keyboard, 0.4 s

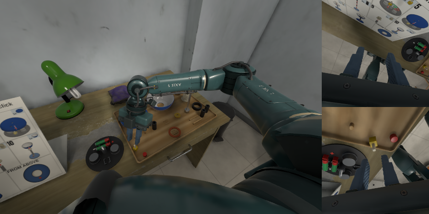R -104 418 246, -16 93 -33, 91 1 -42, 24. L -465 202 113, 0 100 1, 71 -1 70, 42. Base. Head -22 45. Camera 502, 0 71 71, 100 0 0

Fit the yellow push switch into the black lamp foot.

R> f39 w1
